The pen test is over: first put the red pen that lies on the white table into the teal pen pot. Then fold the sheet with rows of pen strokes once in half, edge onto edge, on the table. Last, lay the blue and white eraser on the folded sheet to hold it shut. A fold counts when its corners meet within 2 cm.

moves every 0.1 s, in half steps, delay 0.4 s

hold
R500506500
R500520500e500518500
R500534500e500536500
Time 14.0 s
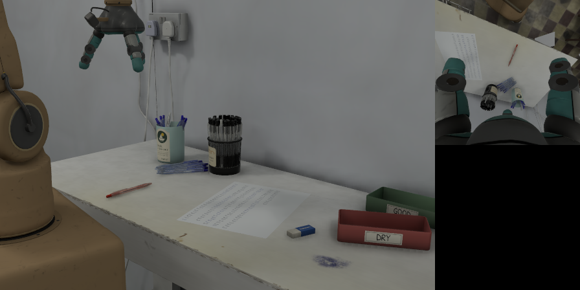C514 R448529552500600500441500581133t500420620i570540620m430540620e406457453

R500542500e499546498
R500538500e499544498
R500528500e499534498
hold
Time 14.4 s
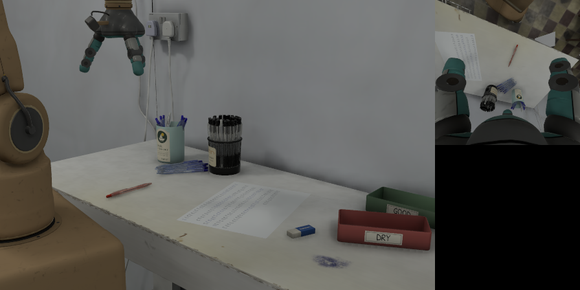C514 R448533552500600500441500581133t500420620i570540620m430540620e406461454

hold
hold
hold
hold
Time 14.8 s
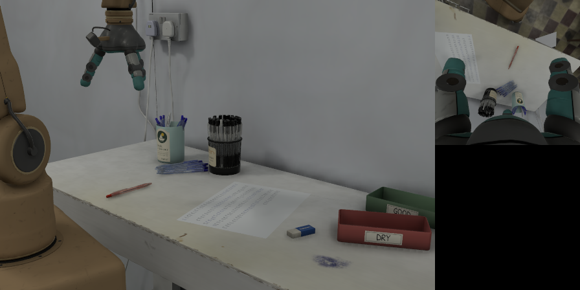C514 R448539552500600500441500581133t500420620i570540620m430540620e406468453

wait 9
R497516502500498500500t500503500i498499500m502499500
R493536504t500506500i495497500m505497500
R490562511500494500500t500509500i492495500m508495500
R489580513500492500500t500510499i491495499m509495499
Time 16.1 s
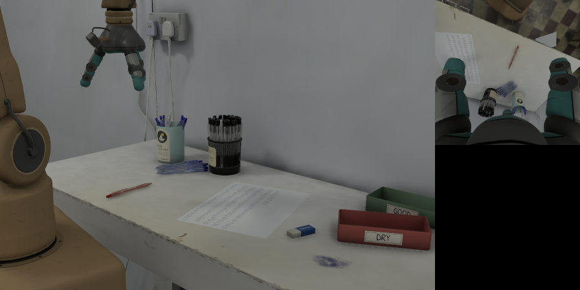C514 R448539552500600500441500581133t500420620i570540620m430540620e406467453

R486596515500492500500t500511499i491495499m509495499
R483602515500492500500t500511499i491495499m509495499
R483602518500490500500t500511500i491495500m509495500
R484602516500490500500t500511500i490494500m510494500
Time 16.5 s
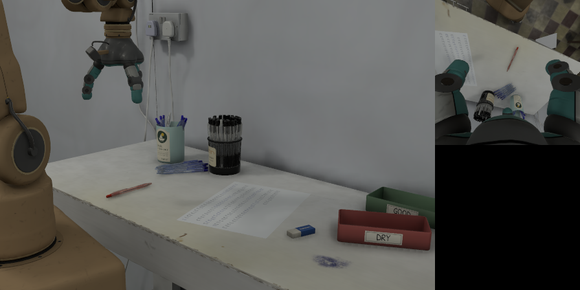C514 R447551553500600500438500578121t500429620i561535620m439535620e408467458

R484602516500490500500t500512500i490494500m510494500
R484602516500492500500t500512500i490494500m510494500
R486596515500492500500t500512497i490494498m510494498
R487588513500492500500t500512494i490494495m510494495
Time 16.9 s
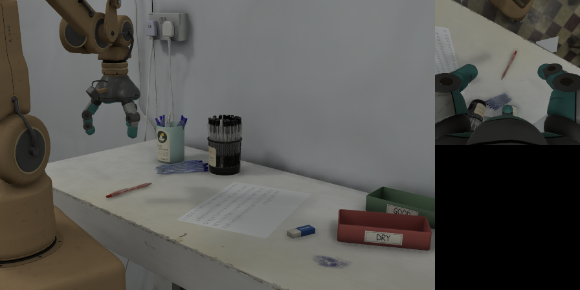C514 R444570557500600500433500575100t500440619i553530619m447530619e412466467

R489566509500494500500t500511492i490494493m510494493
R492544507500496500500t500506495i490494492m510494492
R496520505t500505496i495497496m505497496
Rt500505497i495497496m505497496
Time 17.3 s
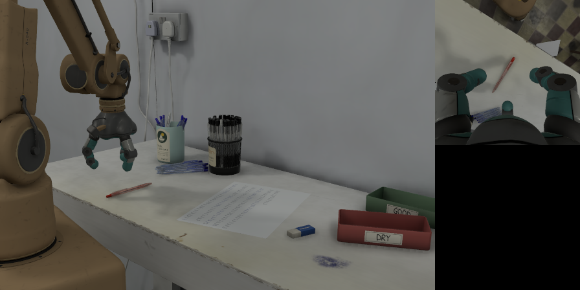C514 R440593560501600500428500570070t500456617i540523618m460523618e419469491

Rt500504498i497498499m503498499
Rt500508496i491495495m509495495
R502502499t500500499i499500500m501500500
R501514497t500499500i500500499m500500499
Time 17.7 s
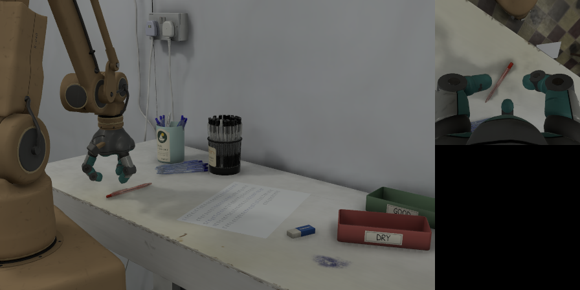C514 R439599561501600500427500568053t500463611i532518611m468518611e421471498

R499528498i502501501m498501501
R500538500499500503500t500499501
R500540500
R500534500
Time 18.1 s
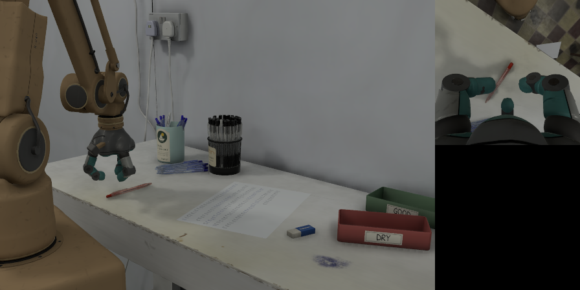C514 R439599561501600500427500568042t500468608i527516609m473516609e421471498

R500524500
R500514500
hold
hold
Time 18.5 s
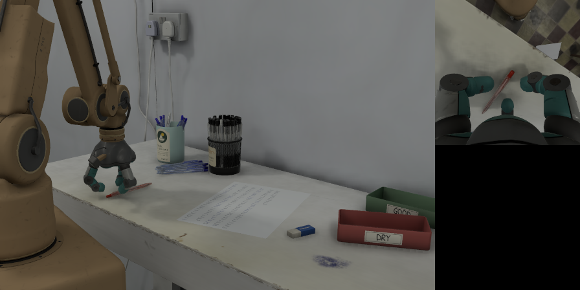C514 R439607561499600500427499568045t500466610i528516610m472516610e423475505

hold
Rt500503501i497498500m503498500
Rt500504501i496497500m504497500
Rt500504501
Rt500505500i495497500m505497500
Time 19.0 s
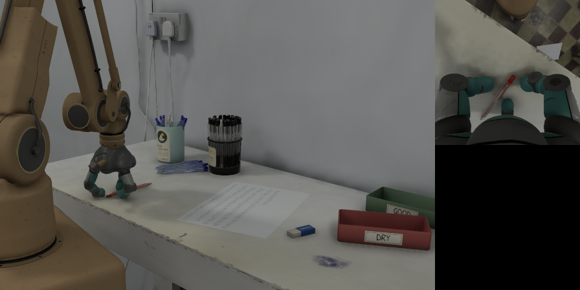C514 R439610561500600500427500568045t500467609i528516610m472516610e424476509

Rt500505500i495497500m505497500
Rt500505500i495497500m505497500
Rt500504501i495497500m505497500
Rt500504501i495497501m505497501
Rt500504500i494497502m506497502
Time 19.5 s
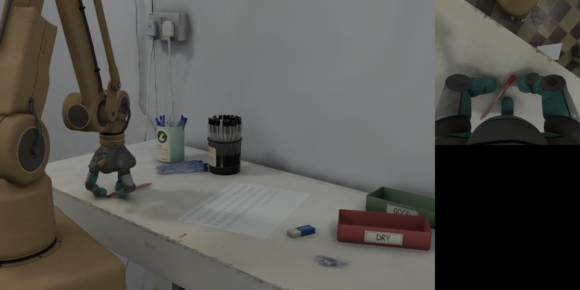C514 R439610561500600500427500568035t500472609i524514610m476514610e424476509

Rt500505500i494496501m506496501
Rt500505500i494497500m506497500
Rt500505500
Rt500505500i497498499
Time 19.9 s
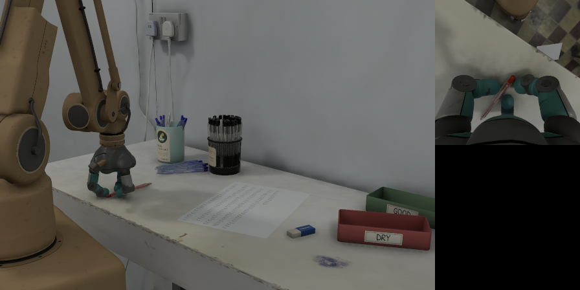C514 R439610561500600500427500568023t500478609i519511611m481511611e424476509

Rt500499500i501501501m502499499
Rm503498499
Rt500501499i499500500m501500500
Rt500504498i497498498m502499499
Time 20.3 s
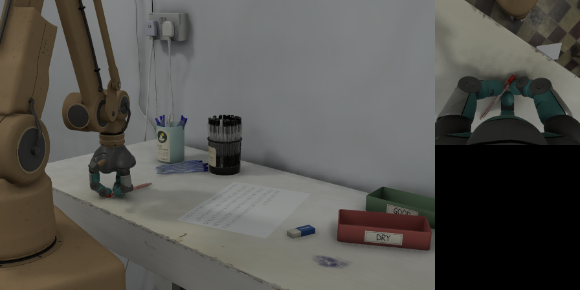C514 R439610561499600500427499568012t500482610i513508611m487508611e424476509

Rt500506497i495497496m504498497
Rt500506496i494496495m505497495
Rt500504498i496497497m503498497
Rt500503499i497498498m502499498
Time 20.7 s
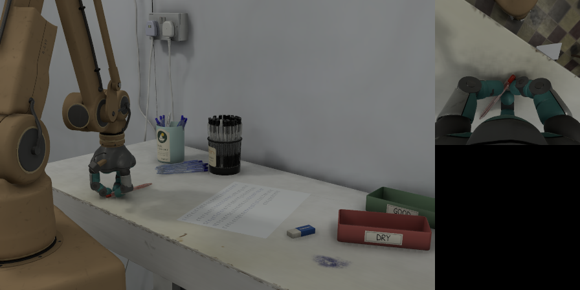C514 R439610561499600500427499568011t500482610i513508612m487507611e424476509

hold
Rt500503498
R500496500
R500484500
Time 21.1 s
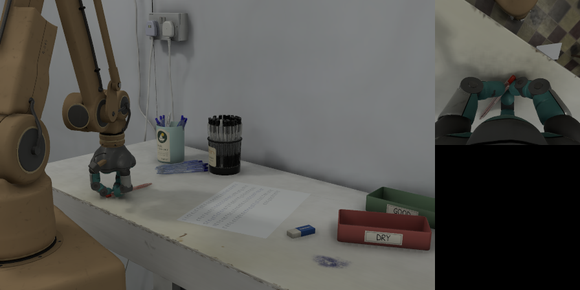C514 R439610561499600500427499568009t500484609i512507611m488507611e424476509

R500464500
R500442500
R506426510505512497500
R513412529514534492500
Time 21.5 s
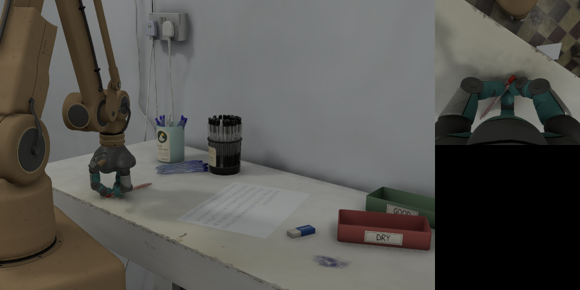C514 R439609561499600500427500569009t500484610i513507612m487507611e424476508

R519412547521552488500
R523420558526562489500
R527428563532568490500
R529430564535570493500
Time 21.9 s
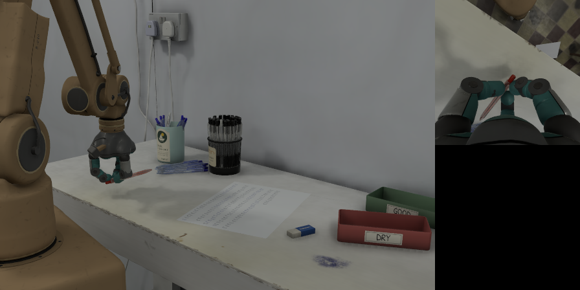C514 R440596563501600502431499573009t500484610i513507612m487507611e419470493

R527432563537568496500
R528432565539566500500
R528436565540566501500
R528440565543564505500
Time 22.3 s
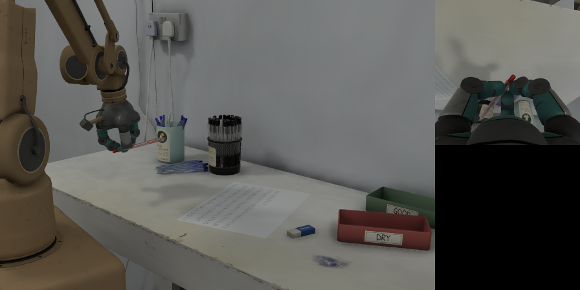C514 R444582573511598515463490592009t500484610i513507612m487507611e417467485

R526444566546562507500
R527448563548562511500
R528454565549560512500
R528460565551556516500
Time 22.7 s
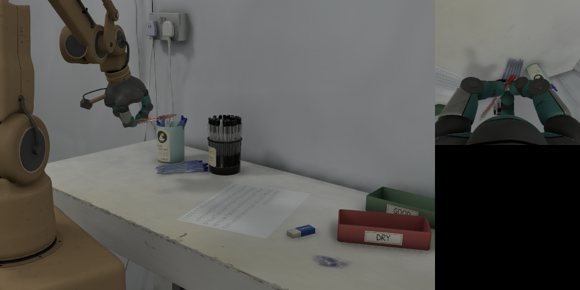C514 R450568586523592532509465593009t500484610i513507612m487507611e415467480

R528464565554554516500
R527468563555552518500
R526472566556548523500
R526478566558544526500
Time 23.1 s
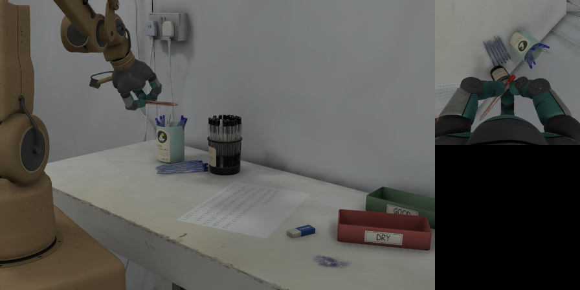C514 R456556601536580549552440560009t500484610i513507612m487507611e415467483

R528482565560542527500
R528486565560540527500
R526490566561536528500i496498496
R525492564564532532500
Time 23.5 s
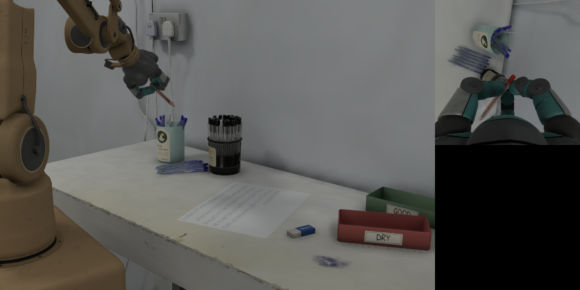C514 R462550615545564562575436512009t500484610i513507612m487507611e417469490

R526490562562528533500
R524490560559524532500
R521492550552518527500
R514496536537512519500
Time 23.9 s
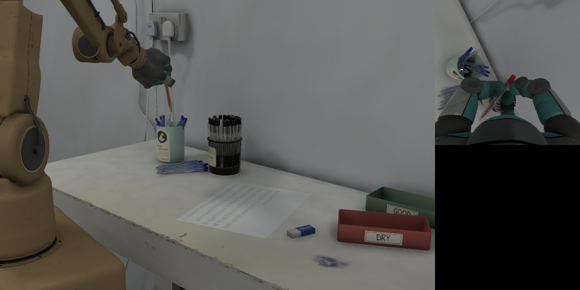C514 R467548628552545572584457466009t500484610i512507612m487507611e419472501

R509496518523506512500
R502498508
hold
hold
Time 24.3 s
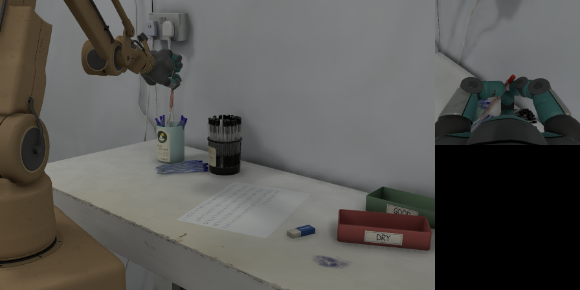C514 R471546639556530577582490444009t500484610i512507611m487507611e421476509

hold
R501516497500502500500
R501536497
R501552497
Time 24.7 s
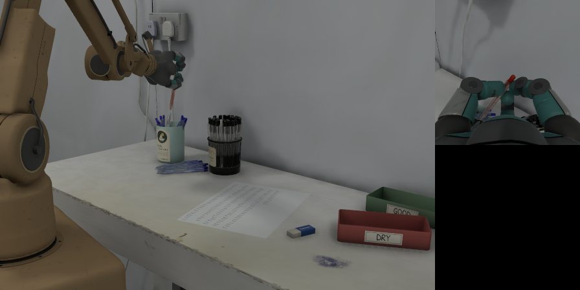C514 R472546642557524579581500442009t500484610i512507611m487507611e422478512

R501558495
R500560493
R500560493
R501552495
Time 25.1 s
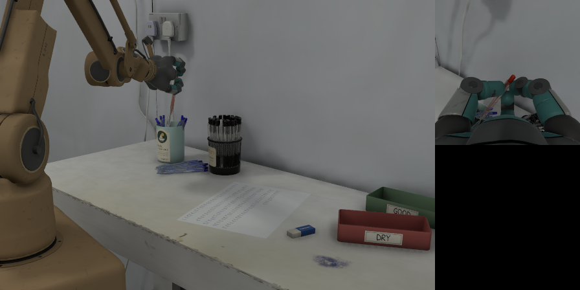C514 R473551641557524578581500441009t500484610i512507611m487507611e422479514

R501542495
R500532496
R500526496
R499516498
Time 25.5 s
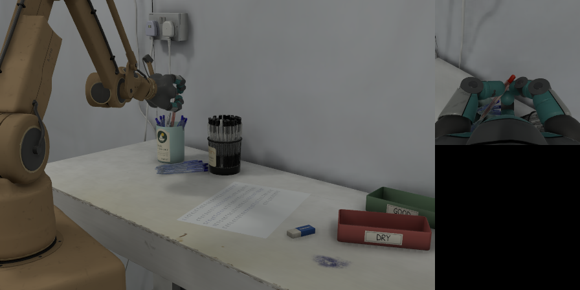C514 R473563640557524578581500441009t500484610i512507611m487507611e424484521

hold
hold
hold
hold
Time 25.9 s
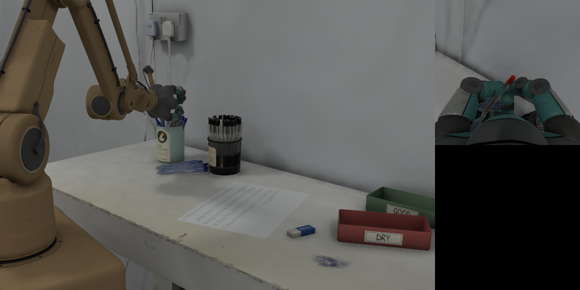C514 R473570639557524578581500441009t500484610i512507611m487507611e425488526

Rt500502499i498498498
Rt500501499i499499499m501499499
Rt500499500i501500500m499500500
hold
Rt500499500m499501501
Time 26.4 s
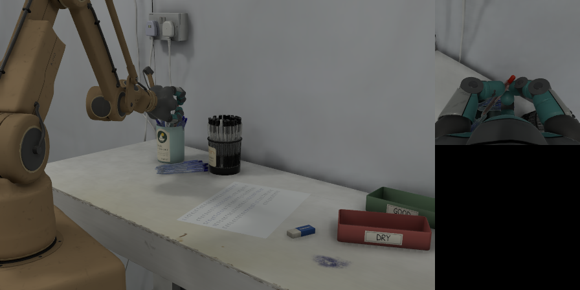C514 R473570639557524578581500441009t500484610i512507611m487507611e425488526

Rt500499500i501501501m498501501
Rt500497499i504502498m495503497
Rt500496499
Ri504502498
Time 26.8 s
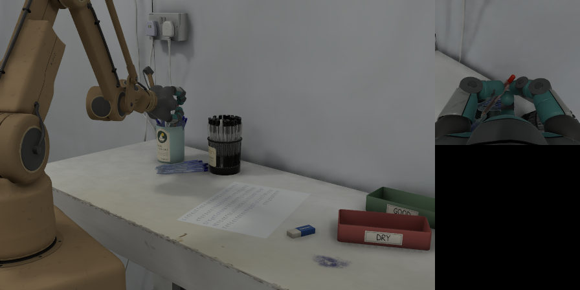C514 R473570639557524578581500441011t500483610i513508612m487508611e425488526

Rm498501500
R500496500
R500480500
R500460500t500501500
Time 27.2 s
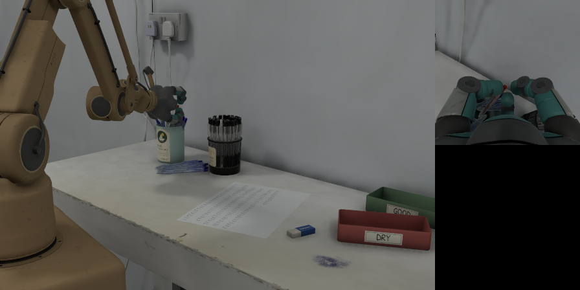C514 R473570639557525578581500441018t500480609i516509610m483510609e425488526

R501434497
R501420497
R499428498
R500448500
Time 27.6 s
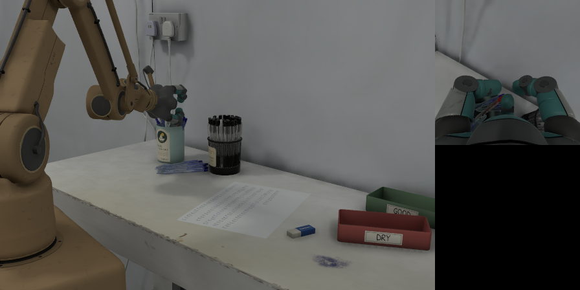C514 R473568640557525578581500441021t500479609i518510609m482510609e425486523

R500474500
R502490499
R500498500
hold
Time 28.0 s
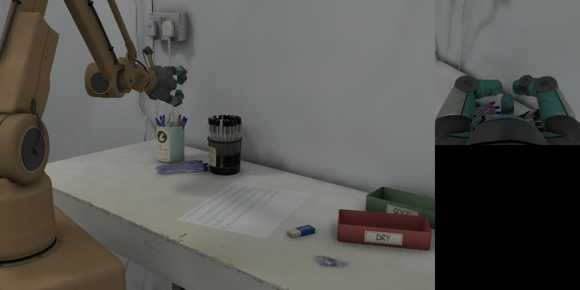C514 R473555639557525578581500441020t500479609i518510610m482510609e423480516

Rt500499501
Rt500493506i506504506m494503506
Rt500474514i522513514m478513514
Rt500457513i541523513m460523513
Rt500449505i546526505m454526505
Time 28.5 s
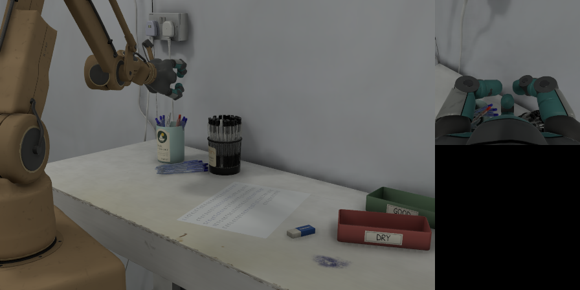C514 R473551639557525578581500441021t500479609i518510610m482510609e423479514

Rt500462498
Rt500478495m480512495
Ri508505496
hold
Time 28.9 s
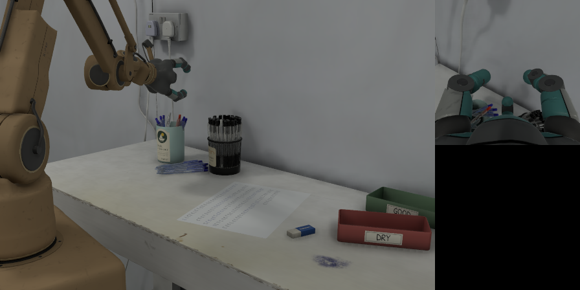C514 R473551639557525578581500441095t500441625i550529625m451528625e423479514

R502498496499500498500t500501499i500500499m500500499
R509500483491498496500t500505500i497498499m504498500
R519500465478494495500t500508499i495497498m507496499
R533500443464490491500t500510499i493496498m508495499
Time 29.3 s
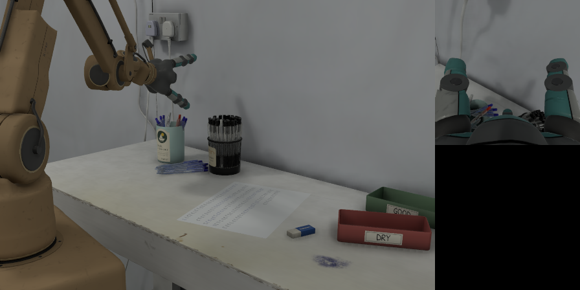C514 R473551639557525578581500441133t500420620i568539621m431540620e423479514

R542500426455486487500t500511500i494497498m508495499
R548500417450482486500t500511500i494496499m508495499
R549500414447478485500t500511500i492496499m509495499
R549502414446476488500t500511500i491495500m510494500
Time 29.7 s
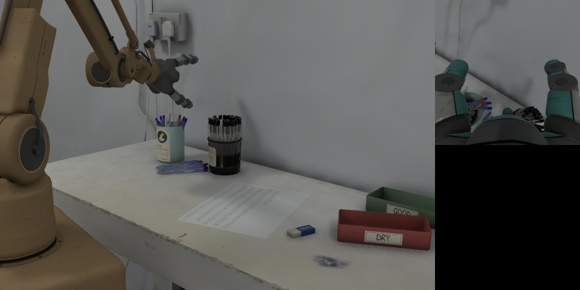C514 R477552633556533576583488445122t500428620i561535621m438536620e423476508

R549502414447474490500t500511500i490495500m510494500
R549504414450470491500t500512500i490494500m511494500
R549510414451468492500t500512500i490494500m510494500
R548516417453466491500t500512500i490494500m510494500
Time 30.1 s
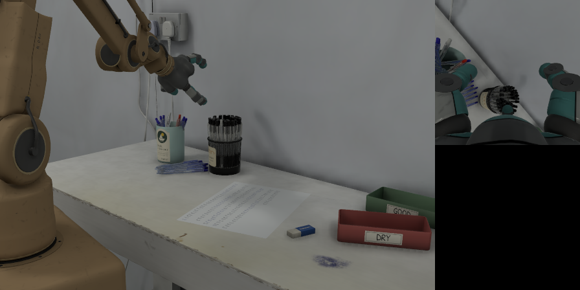C514 R487552615549555568587463467100t500441620i553531620m448530619e424471495

R548522420455466495500t500512500i490494500m510494500
R548530420456464496500t500512500i489494500m510494500
R547538423458464497500t500512500i489494500m510494500
R544546427462464499500t500512500i489494500m511494500
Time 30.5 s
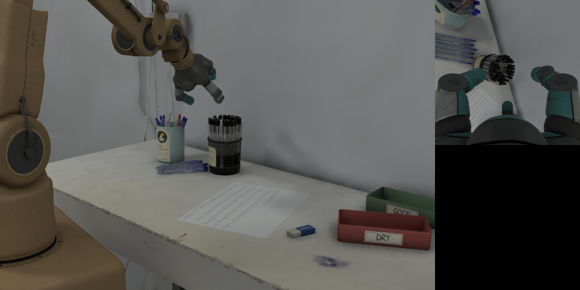C514 R497554598539574555588452502074t500455620i543525620m459524620e424469487

R543552428463466501500t500512500i489494500m511494500
R541560433467468504500t500512500i488493500m511494500
R539566437470468504500t500506500i488493501m511493502
R537570441472468503500t500506499i490494502
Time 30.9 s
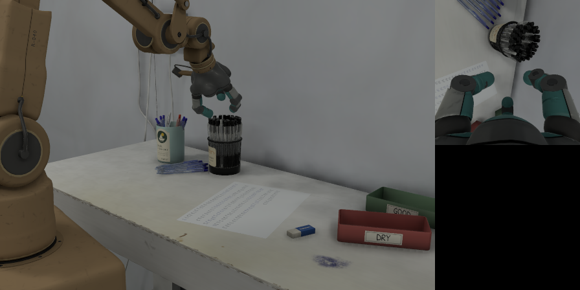C514 R506562582528587541582456537048t500468620i531518620m469518620e428469487

R533572443473470505500i493496501
R532574445475470506500t500502499i494496500m506496500
R532576445476470507500t500504498i492495496m508495497
R532574445477470509500t500501500i498499500m503499500
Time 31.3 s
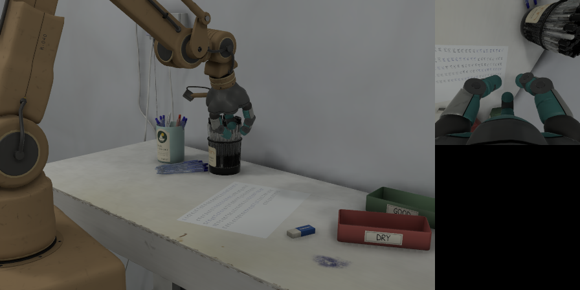C514 R514575568518595527570468564025t500479620i520512622m480512623e437472491

R530568449480472510500i499500500
R523554461484478508500
R516538472489486504500
R508518486494492501500
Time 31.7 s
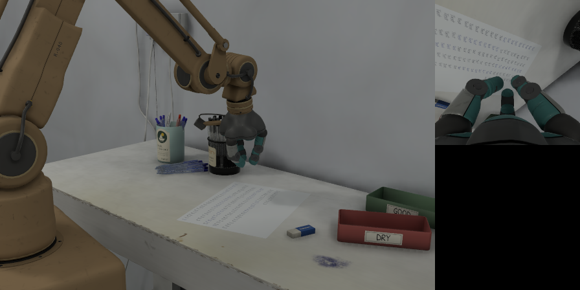C514 R521590557508599514555483582012t500482619i514508622m486508622e448478496

hold
R499500498
hold
Rt500493500
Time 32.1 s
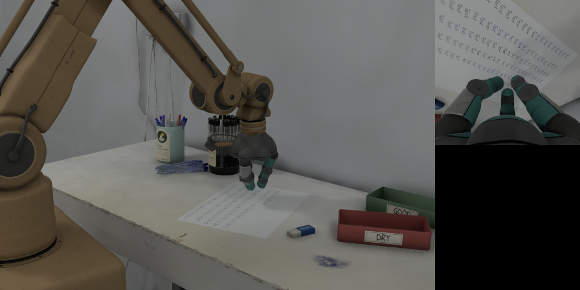C514 R524599550503600507545492589015t500482619i515509623m485509623e455483499

Rt500486499
Rt500475505
Rt500468505
Rt500465502
Rt500469497
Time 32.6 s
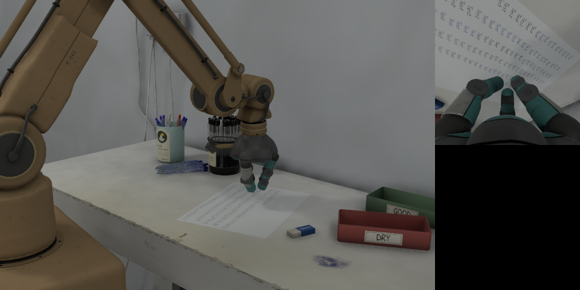C514 R524599550504600507545493589017t500479619i515509623m485509623e456483499

Rt500478495
hold
hold
hold
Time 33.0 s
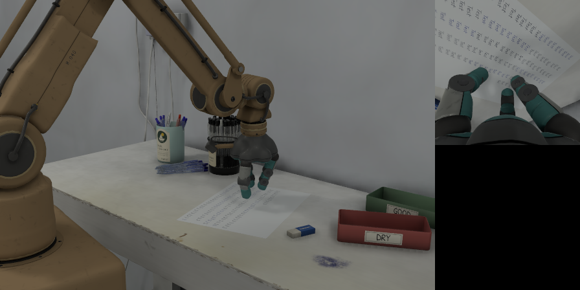C514 R524599550504600507545493589037t500449624i515509623m485509623e456483499

R499510503
R500522504
R500532504
R499534503
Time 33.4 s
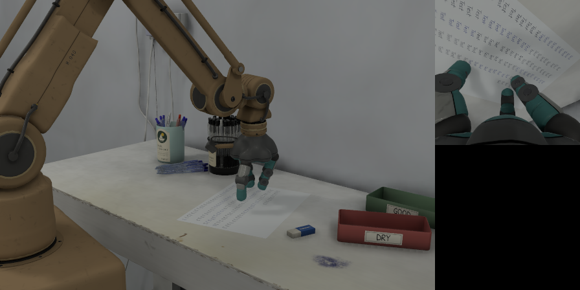C514 R524599550504600507545493589051t500427620i515509623m485509623e456483499

R499528503
R500522500
hold
R500512500t500501501
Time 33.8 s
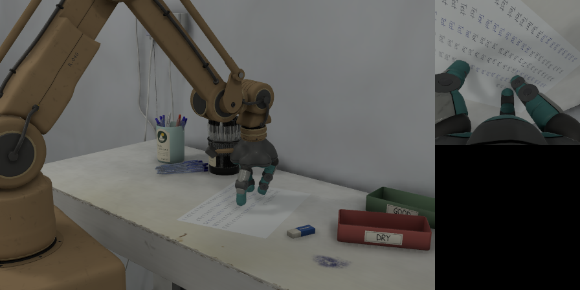C514 R524604551504600507545492589051t500427619i515509623m485509623e458486502

Rt500501502
hold
Rt500502500
Rt500506499
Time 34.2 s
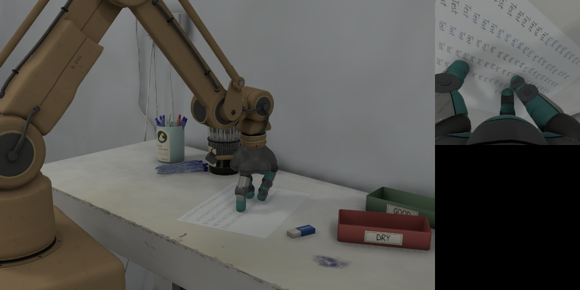C514 R524606551503600506545493589051t500426619i515508623m485509623e459487503

Rt500509499
Rt500512500
Rt500513501
Rt500514501
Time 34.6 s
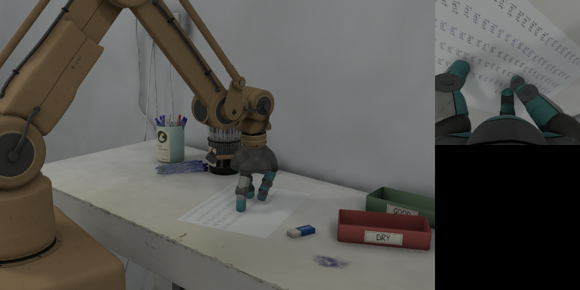C514 R524606551503600505545494589051t500427620i515508623m485509623e460487503

Rt500514501
Rt500513501
Rt500513500
Rt500512500
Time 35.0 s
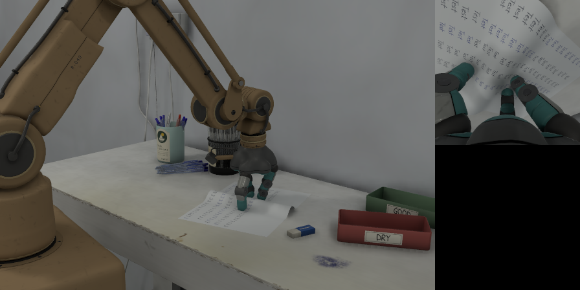C514 R524606551503600505546494589045t500435619i515508623m485509623e459487503

Rt500512500
R501512502506500499500t500512500
Rt500512500
Rt500512500
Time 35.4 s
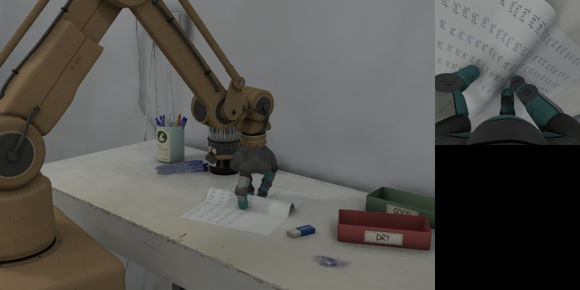C514 R524606551503600505546495589039t500444619i515508623m485509623e459487503

Rt500512500
Rt500512500
Rt500512500
Rt500512500
